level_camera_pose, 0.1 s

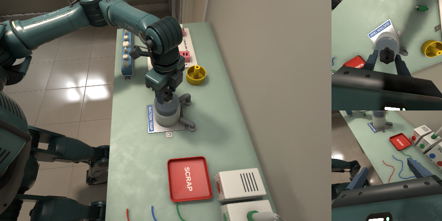R -169 448 -66, 43 60 67, 90 -28 -32, 110. L -9 460 334, 0 100 1, 62 -1 78, 48. Base. Camera 609, -2 86 51, 100 2 0
R458612233543560567590472468110 L498615333500600501562499578048 B500500500

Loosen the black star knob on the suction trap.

L498615333500600501562499578008
